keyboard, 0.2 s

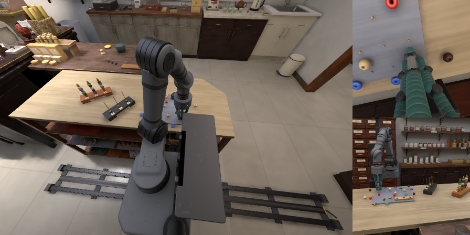R 37 636 465, 1 100 0, 91 -1 41, 20. Camera 661, 0 81 59, 100 0 0

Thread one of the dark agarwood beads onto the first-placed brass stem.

> a3 r9 x9
